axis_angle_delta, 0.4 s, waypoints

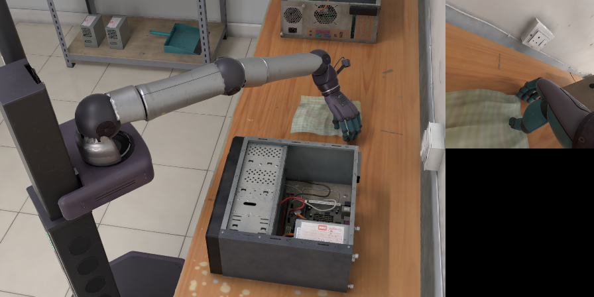R 768 -125 16, -3 -3 -100, 16 -99 3, 48, tips 15 15 125, 21 78 126, 4 78 125, -13 79 122, -28 81 110. Camera -205 -1105 1252, 35 63 -69, 84 -53 -7

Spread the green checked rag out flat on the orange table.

position: 0.1 -0.3 -0.2; gripper: 5.7; thumb: 0.0 -0.5 0.0; index: 0.0 0.4 0.0; middle: 0.0 0.4 0.0; ring: 0.0 0.4 0.0; little: 0.0 0.3 0.0
